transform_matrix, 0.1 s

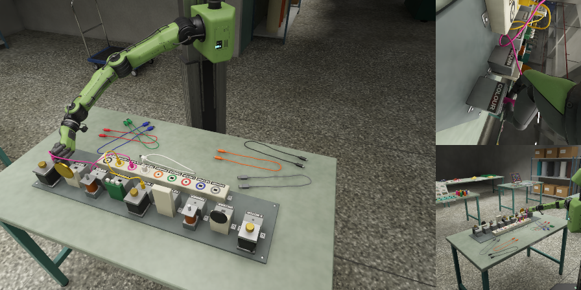R 371 -850 83, 27 -86 -42, 96 30 1, 1, tips 16 36 105, 18 57 108, 6 45 63, -10 43 56. Base. Camera 1310 -596 796, -68 33 -66, 44 90 -1
matrix: -0.113 0.955 0.273 0.371 0.406 0.296 -0.865 -0.850 -0.907 0.013 -0.421 0.083; gripper: 0.001; thumb: 0.016 0.036 0.105; index: 0.018 0.057 0.108; middle: 0.006 0.045 0.063; ring: -0.010 0.043 0.056
base: 0.000 0.000 0.000

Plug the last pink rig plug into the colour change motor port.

matrix: -0.114 0.957 0.266 0.368 0.415 0.290 -0.862 -0.849 -0.903 0.012 -0.430 0.076; gripper: 0.000; thumb: 0.021 0.057 0.092; index: 0.023 0.036 0.093
